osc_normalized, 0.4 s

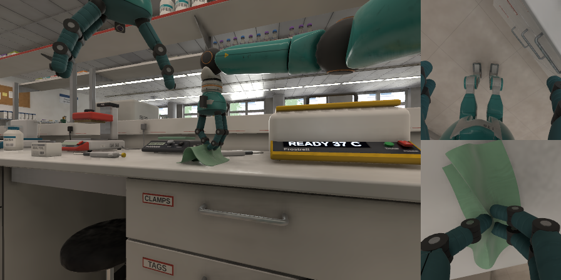R 624 -261 48, 3 2 -100, -89 -46 -4, 0, tips 0 -7 144, 12 7 145, -12 7 145. L 482 -37 168, 0 0 -100, 0 -100 0, 126, tips 0 75 145, 12 -74 147, -12 -74 147. Camera 174 -40 64, 90 -44 0, -44 -90 0

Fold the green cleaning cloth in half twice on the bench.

[0.147, 0.074, 0.235, 0.094, -0.174, 0.003, 0.99, 0.000, 0.000, 0.000, 0.000, 0.000, 0.000, 0.000, 0.000, 0.000, 0.000, 0.000, 0.000, 0.000, 0.000, 0.000, -1.00, 0.000, 0.000, 0.000, 0.000, 0.000, 0.000, 0.000, 0.000, 0.000]
